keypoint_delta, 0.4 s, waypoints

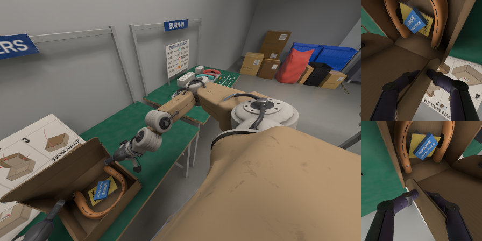R -289 461 257, -78 62 3, -43 -50 -75, 2, tips 0 -14 145, 0 4 143. L -393 464 95, -40 54 74, -55 50 -66, 7, tips 0 17 146, 0 -6 143. Base. Head -57 42. Camera 631, 0 68 74, 100 0 0

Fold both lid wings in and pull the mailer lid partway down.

R518531492481476503488482508t500508497i500494497 L518547485473454514484452515t500501500i500498500 B500500500
